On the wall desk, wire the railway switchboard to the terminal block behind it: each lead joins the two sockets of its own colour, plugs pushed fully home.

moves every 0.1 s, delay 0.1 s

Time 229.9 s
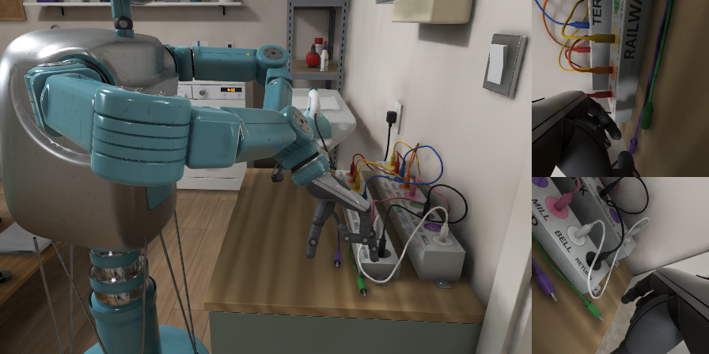C522 R527592390496595470600502493062t515494624i515600625m506544574e463528347 L529601509504569572400507499009t518470606i518435608m506456574e500532536

hold
hold
R501510501
R501520501
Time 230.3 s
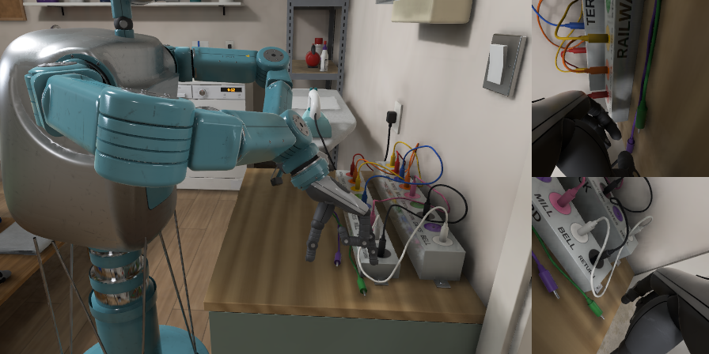C522 R527593390496595469600502493062t515494624i515600625m506544574e463528348 L529602509504568573400507499009t518470606i518435608m506456574e501532536

R502524501
R502523502
R501520502
R499516502
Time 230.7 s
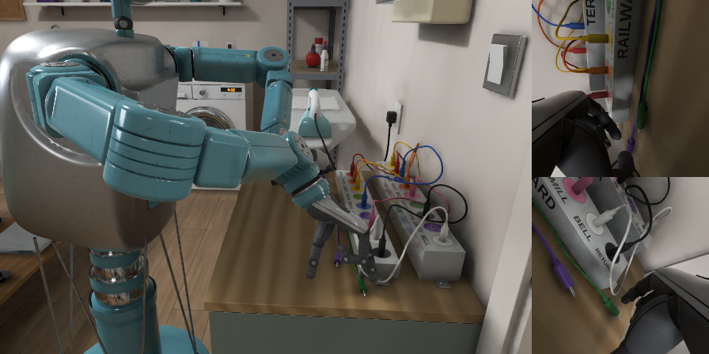C522 R528603391496595469600502493062t515494624i515600625m506544574e465532349 L529602509504568573400507499009t518470606i518435608m506456574e501532536

R496509502
R492503501
R487500502
R483500504
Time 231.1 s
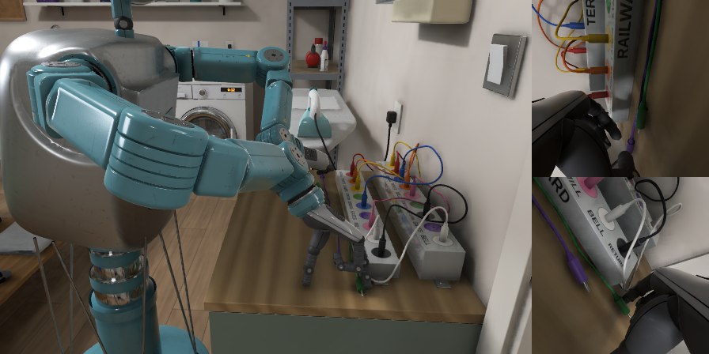C522 R525606391496595469600502493062t515494624i515600625m506544574e465535349 L529602509504568573400507499009t518470606i518435608m506456574e501532536

R480500505
R478500505
R478500504
R481500504
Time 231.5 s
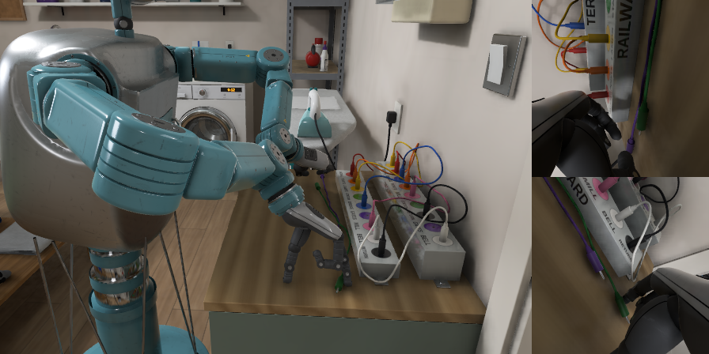C522 R516606394496595470600502493062t515494624i515600625m506544574e463535348 L529602509504568573400507499009t518470606i518435608m506456574e501532536

R485500503
R490500502
hold
R499500500
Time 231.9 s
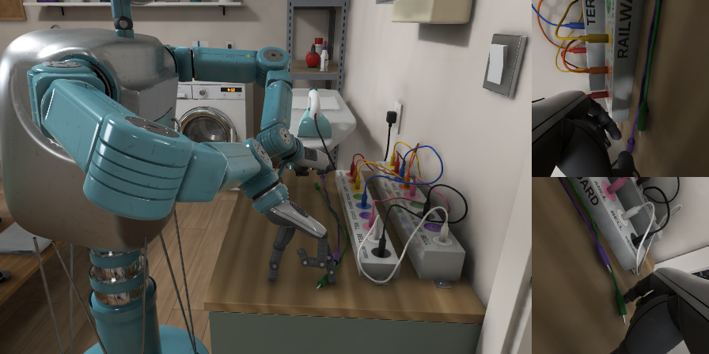C522 R511606395496595470600502493062t515494624i515600625m506544574e461536346 L529602509504568573400507499009t518470606i518435608m506456574e501532536

hold
hold
R504494497491500499500t500501500i500498500
R508489492482499498500t500507500i500492500
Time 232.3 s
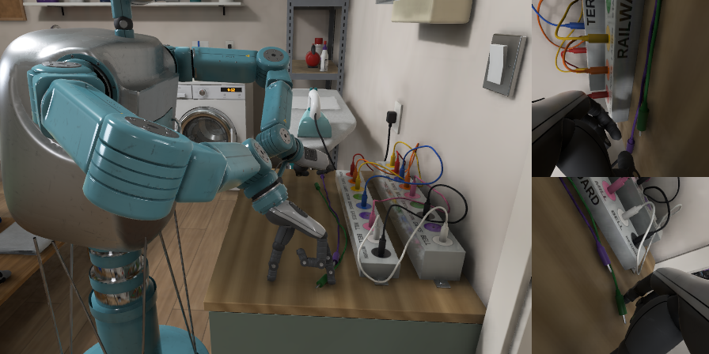C522 R511605394496595468600502492062t515494624i515600625m506544574e461536346 L529602509504568573400507499009t518470606i518435608m506456574e501532536

R514490488475498497500t500510499i500487495
R516496485472498496500t500511494i500488492
R514501487475498497500t500511488i500488485
R510504491481499498500t501512483i501489486
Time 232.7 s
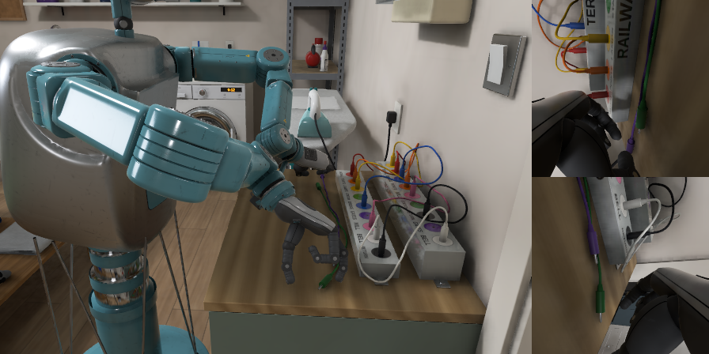C522 R517602388501577436600495496043t515506622i515585620m506544574e470535354 L529602509504568573400507499009t518470606i518435608m506456574e501532536

R505503495489499499500t501510487i501490491
R502501498t501512492i501490496
Rt500510497i501491499
Rt501511499i501494499
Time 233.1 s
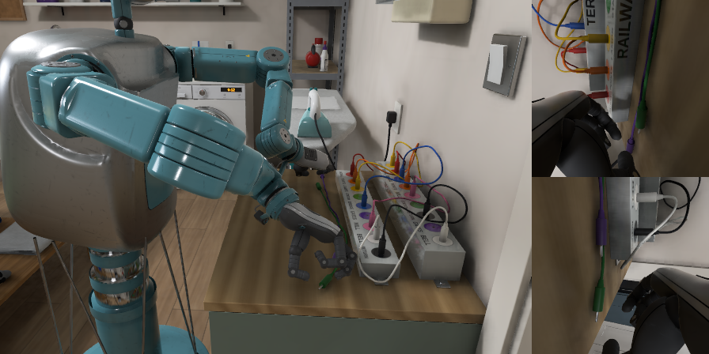C522 R519602385503568427600493498021t517521607i517570608m506544574e474536359 L529602509504568573400507499009t518470606i518435608m506456574e501532536

Rt501508500i501495500
Rt500498500i501498499
Rt500504497i502489496m500500497
Rt500498500i500498500m499500500
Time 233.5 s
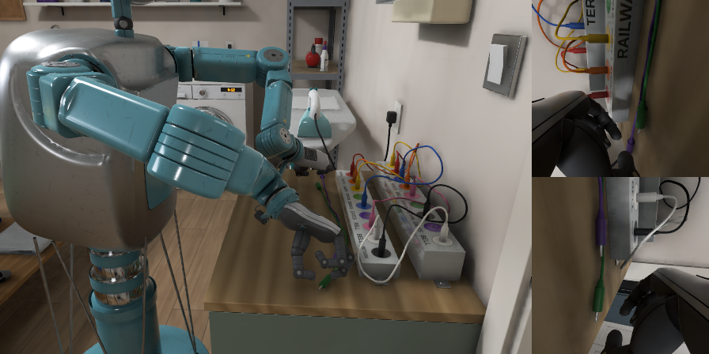C522 R519602385503568427600493498013t517526606i518565607m506544574e474536359 L529602509504568573400507499009t518470606i518435608m506456574e501532536

Rt500502500
Rt500501500i499501501m500500501
Rt501509497i501492497m500500498
Rt500501500i500499500m501500500
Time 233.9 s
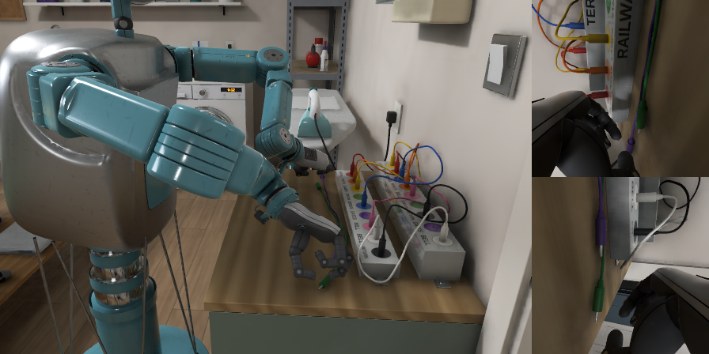C522 R519602385503568427600493498010t517529606i518563607m506544574e474536359 L529602509504568573400507499009t518470606i518435608m506456574e501532536

R500500501500501499500t500496501i499506501m500500501e503497503 L500502500
R501502503501507499500i498510502e509497512 L501509505498500500500
R503504506501513500500t500495501i499507501e515498521 L502516510496500500500
R504505508501516500500e517499525 L501517509
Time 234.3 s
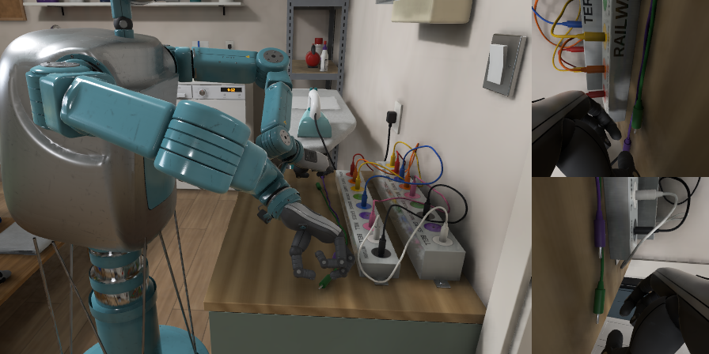C522 R519603386499569427599492491013t517527606i517567608m506543574e476536361 L529604510504569572400507499009t518470606i518435608m506456574e500533536

R504505508501517500500e515499525 L501513503
R504504507501517500500e513499524 L504507497
R503504508502517500500e512498524 L506502492
R503505508501516500500e511499523 L505501487
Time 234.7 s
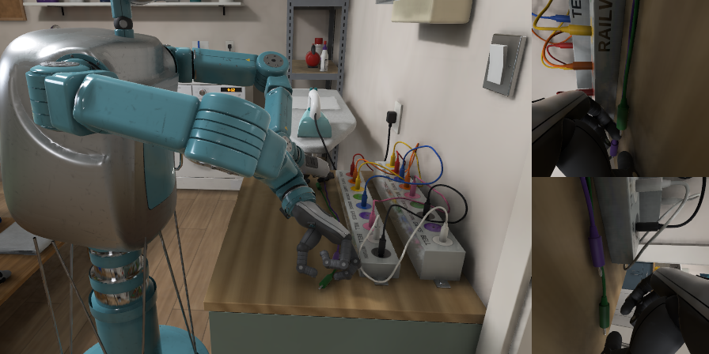C522 R520605390481570431594493466015t517526606i517568608m506543574e482535371 L530609511504570571400507499009t517470606i518435608m506456574e500536538

R504505507501515500500e509500522 L503501483
R503508505501510499500e505503514 L501501480
R501510502 L500501480
R500509500500500500500 L500502486t502501501
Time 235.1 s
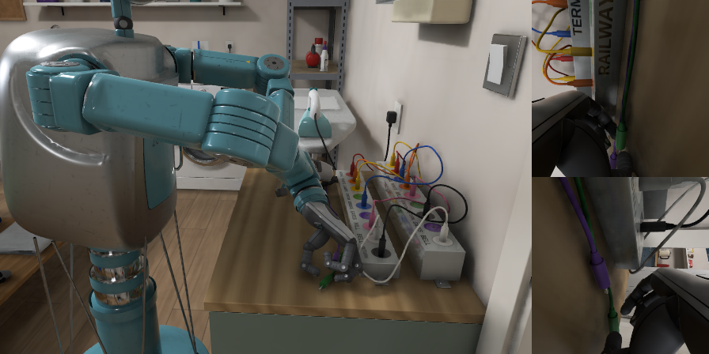C522 R521608392469571437586493450015t517526606i517568608m506543574e486535380 L531609503504570571400507499009t516470606i518435608m506456574e501537532

R500505500 L500502494
L500503498
R500503499 Lt503501501
Rt502499501
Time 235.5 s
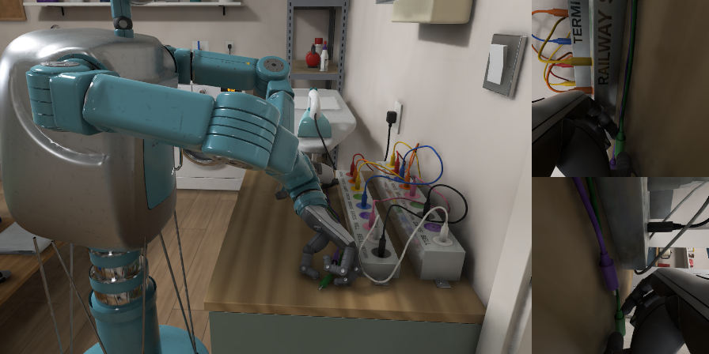C522 R521609393469571437586493450015t516526606i517568608m506543574e486537381 L531609501504570571400507499009t515470606i518436608m506456574e501538529

Lt505502501
Rt502502501i500497500 Lt503498501i500502500
Rt502504501i500495500 Lt503496501i501505500
Lt502496501
Ri501495500 Li500505500
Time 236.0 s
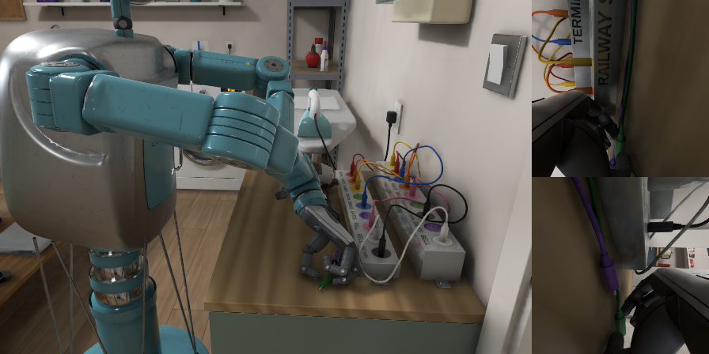C522 R521609393469571437586493450011t515528606i517565608m506543574e486537381 L531609501504571571400507499005t516468606i518438608m506456574e501538528

Rt502503500i500495500 Lt502497500i500505500
Ri500495500 Li501505500
Rt502503500i500495500 Lt502498500i501506500
Rt502503501i501495500 L499503501500500501500t501502500i500503499
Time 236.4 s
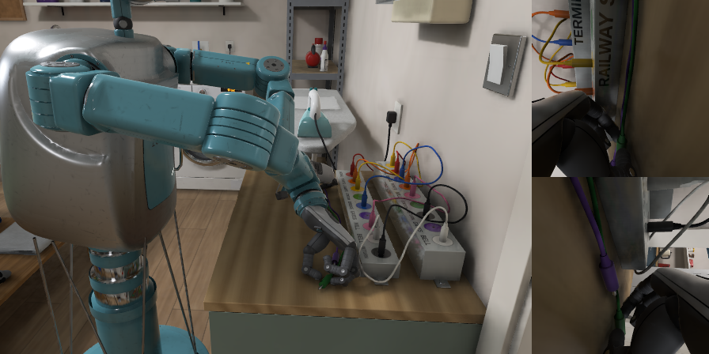C522 R521609392469571437586493450007t516531606i518561608m506543574e486537381 L532609500505571571400508499002t516466606i518441609m506456574e501538528

Rt502503501i501495500 L499504501t501499499i500504498m500500499
Rt502503501i501495500 Lt501496498i501506497m500500497
Rt501504500i500494500 Lt502493497i502508496
Rt501501500i500499499 Lm500500497
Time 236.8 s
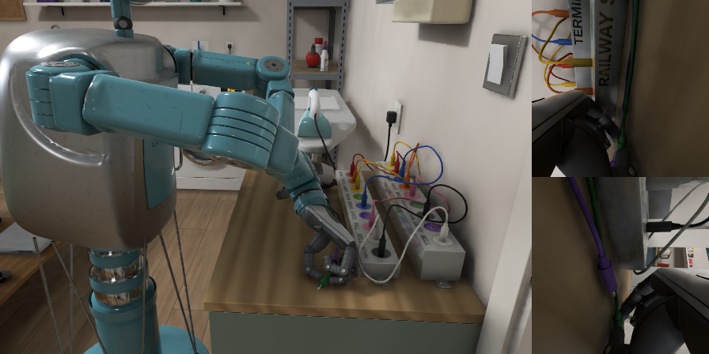C522 R521609392469571437586492450003t516533607i519558609m506543574e486537381 L532609501504571570400507499001t517466606i518442608m506456573e501538528

Rt501501499i500497498m500500499 Lm500500497
Rt502504497i501495496m500500497 Lm500500497
Rt502506497i502493496 Lm500500497
Rm500500497
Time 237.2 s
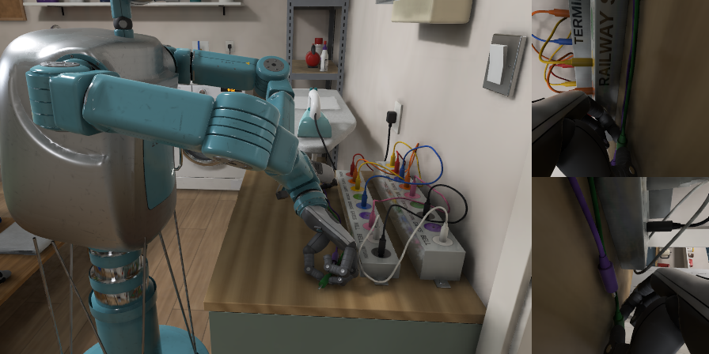C522 R521609392469571437586492450002t516534606i519558608m506544572e486537381 L532609501504571571400508499001t517465606i519442608m506456569e501538529

Ri501492497m500500497 Lm500500497
Rm500500497
R500502500m500500497 L499503500
R500499501 L499500498m500500497
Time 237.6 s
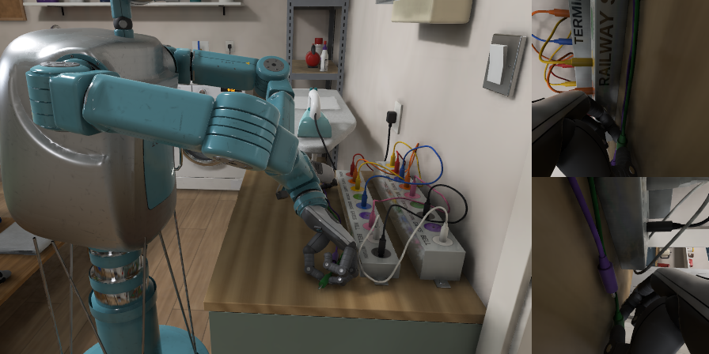C522 R521609392469571437586492450001t516534606i518557608m506544569e486537381 L532609501504571570400508499001t517465606i519442608m506456566e501538529

R501495503m500500497 L499496496
R505486509t501505497i501493496m500500497 L499489492
R510478515502500499500t501503498i501496498m500500497e505479512 L500482488498501500500t501495498i500506497m500499498
R515472519508500496500m500501498e503473506 L503477486491502501500t501497499i500504498m500499499
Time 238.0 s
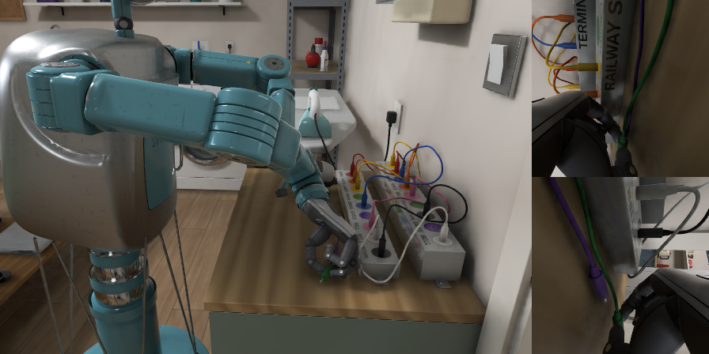C522 R522605395469571437586493450002t517534606i518557608m506544566e487535382 L531606498504571570400507499001t517466606i519443608m506456564e501537528

R519469521513499493500 L505474485485503503500m500499501
R522467523518499490500t500502498 L507472484480504504500
R525466525521499489500m500500501 L509470482476505504500m500500502e497480528
R529465526524499488500 L511468482473505505500
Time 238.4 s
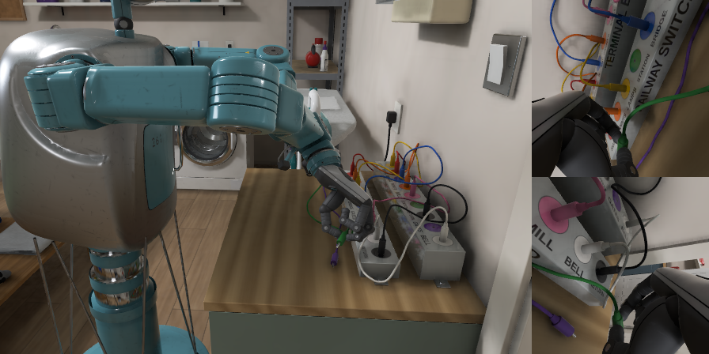C522 R531592405479586453586493449002t518534606i519557608m506545564e487525382 L534595490504586551400503503002t518466606i519443608m506455564e501530534

R532464527526499486500 L513466482471506505500
R535464528527499485500t500503498 L516465482470506505500
R537465528527499485500m500500499 L519466482469506505500t500496498i501505498
R539467529528499485500t500504498i501495497 L522468482468506506500t500495498m500500499e490503527
